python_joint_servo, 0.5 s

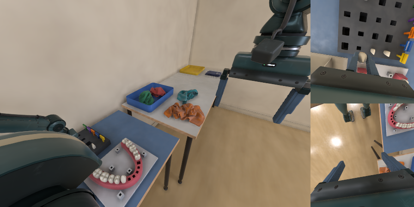R joints 125 11 -94 80 -56 98 -109, 417 6 493, 0 0 -100, 0 100 0, 110. L joints 60 119 -101 109 80 -48 -96, 150 617 136, 0 17 -99, 100 -2 0, 24. Torso joints 436. Base. Camera 103 52 646, 70 49 -52, 58 -82 0
right.servo_j([2.187, 0.187, -1.647, 1.398, -0.980, 1.714, -1.911])
right.gripper.move(0.110)
left.servo_j([1.044, 2.082, -1.770, 1.897, 1.398, -0.840, -1.671])
left.gripper.move(0.024)
torso.move(0.436)
base.move(0.000, 0.000, 0.000)

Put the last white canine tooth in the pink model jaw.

right.servo_j([2.187, 0.188, -1.646, 1.399, -0.980, 1.713, -1.910])
left.servo_j([1.024, 1.953, -1.598, 1.954, 1.354, -0.980, -1.646])
left.gripper.move(0.020)
